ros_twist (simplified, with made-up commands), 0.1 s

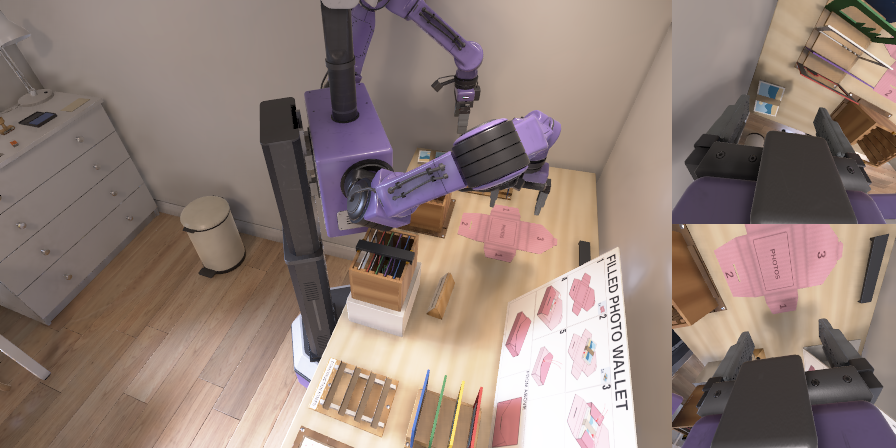R 439 -177 978, 0 0 -100, 87 -50 0, 94. L 451 239 975, 0 0 -100, -26 -97 0, 94. Base. Camera -47 -869 1693, 3 71 -70, 99 -14 -9

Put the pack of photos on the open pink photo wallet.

right_twist: {linear: {x: 0.002, y: 0.003, z: -0.128}, angular: {x: 0.00, y: 0.00, z: 0.00}}
right_gripper: {position: 0.094}
left_twist: {linear: {x: -0.093, y: 0.076, z: -0.188}, angular: {x: 0.00, y: 0.00, z: -0.19}}
left_gripper: {position: 0.094}
cmd_vel: {linear: {x: 0.000, y: 0.000}, angular: {z: 0.00}}
